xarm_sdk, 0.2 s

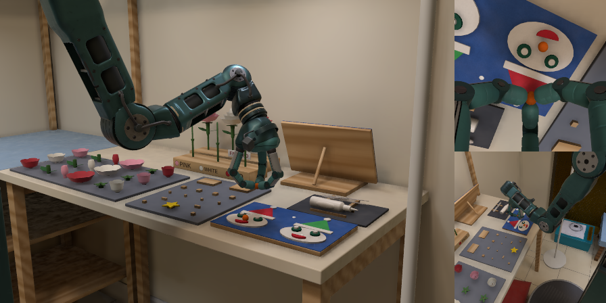R 461 -95 77, 0 0 -100, -11 99 1, 9, tips 0 -13 136, 12 7 136, -11 6 136. Base. Camera -219 -875 387, 59 78 -21, 79 -61 -2
arm.set_servo_cartesian([460.6, -95.4, 76.7, 179.7, -0.1, -173.4])
arm.set_gripper_position(54)
arm.move_thumb(0.0, -12.7, 135.7)
arm.move_index(12.1, 7.0, 136.0)
arm.move_middle(-10.6, 6.1, 136.1)
base.move(0.0, 0.0, 0.0)

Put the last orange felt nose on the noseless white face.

arm.set_servo_cartesian([456.7, -158.8, 70.8, 180.3, -0.1, -182.7])
arm.set_gripper_position(0)
arm.move_thumb(0.0, -11.3, 134.6)
arm.move_index(9.0, 4.9, 133.8)
arm.move_middle(-7.5, 4.1, 134.0)
